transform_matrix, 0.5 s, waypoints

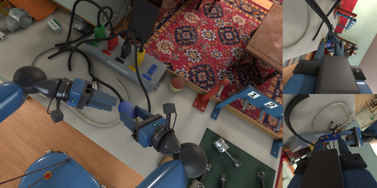R 534 -115 995, 16 85 -51, -87 37 34, 49. L 517 -46 1005, 44 -83 -34, 28 -23 93, 34. Camera 392 -179 1485, 40 15 -90, 58 -80 13
right matrix: -0.473 -0.867 0.158 0.534 -0.388 0.366 0.846 -0.115 -0.791 0.339 -0.509 0.995; gripper: 0.049
left matrix: 0.852 0.278 0.443 0.517 0.507 -0.230 -0.831 -0.046 -0.130 0.933 -0.337 1.005; gripper: 0.034

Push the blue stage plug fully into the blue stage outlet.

right matrix: -0.472 -0.867 0.158 0.535 -0.385 0.365 0.848 -0.115 -0.793 0.340 -0.506 0.995; gripper: 0.036
left matrix: 0.848 0.287 0.445 0.544 0.512 -0.229 -0.828 -0.094 -0.136 0.930 -0.341 0.983
